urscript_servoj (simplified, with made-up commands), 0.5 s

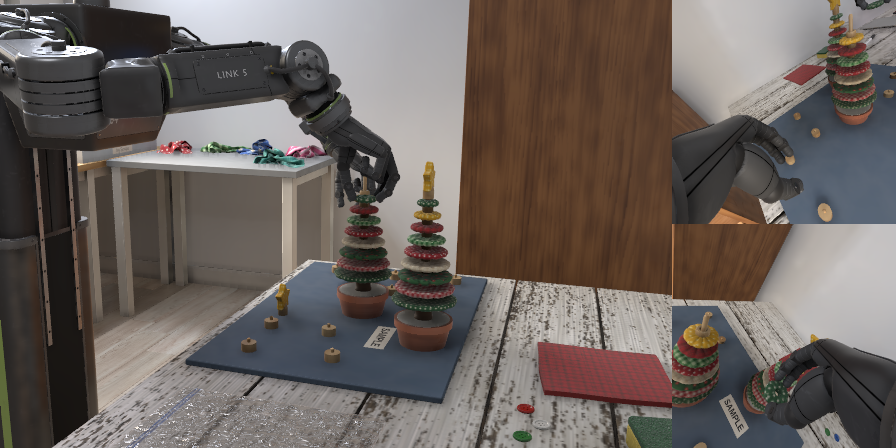R joints 77 45 -77 99 67 -59 33, 585 -122 233, -2 11 -99, 91 42 3, 26, tips 12 20 104, 20 58 105, 5 59 106, -9 35 48, -18 35 43. L joints 70 74 -90 122 57 -38 56, 464 213 151, -5 -32 -95, -98 19 -1, 26, tips 12 -20 105, 20 -58 106, 5 -59 106, -8 -34 56, -18 -33 50. Torso joints 747. Base. Camera 843 -1085 409, -29 93 -22, 95 30 1
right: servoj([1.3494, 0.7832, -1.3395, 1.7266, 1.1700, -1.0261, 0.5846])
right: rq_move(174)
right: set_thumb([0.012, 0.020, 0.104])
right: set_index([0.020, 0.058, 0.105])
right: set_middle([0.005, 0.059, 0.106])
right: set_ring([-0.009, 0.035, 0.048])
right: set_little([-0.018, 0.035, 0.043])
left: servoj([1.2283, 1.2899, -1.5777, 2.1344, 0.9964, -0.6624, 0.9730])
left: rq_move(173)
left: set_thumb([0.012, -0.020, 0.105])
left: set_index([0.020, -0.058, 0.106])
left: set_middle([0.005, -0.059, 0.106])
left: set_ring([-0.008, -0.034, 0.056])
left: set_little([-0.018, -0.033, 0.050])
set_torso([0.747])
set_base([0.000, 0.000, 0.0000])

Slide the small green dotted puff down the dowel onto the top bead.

right: servoj([1.4130, 0.5492, -1.3410, 1.7477, 1.1188, -1.1412, 0.7336])
right: rq_move(220)
right: set_thumb([0.013, 0.030, 0.103])
right: set_index([0.020, 0.055, 0.104])
right: set_middle([0.005, 0.053, 0.104])
right: set_little([-0.018, 0.034, 0.043])
left: servoj([1.2013, 1.3470, -1.5908, 2.1327, 1.0280, -0.6057, 0.9249])
left: set_little([-0.017, -0.033, 0.050])
set_base([0.000, 0.000, 0.0002])
